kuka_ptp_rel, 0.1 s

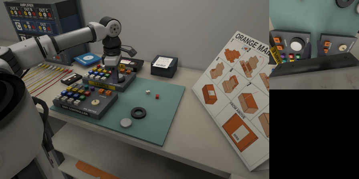R joints -70 90 85 95 90 95 40, 736 210 71, 0 0 -100, -91 -42 0, 20. Torso joints 583. Base. Camera 227 -218 470, 69 45 -57, 52 -85 -4

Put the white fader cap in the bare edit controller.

PTP_REL {A1 3.00, A2 -0.08, A3 0.37, A4 -1.21, A5 0.15, A6 -0.31, A7 -5.62}
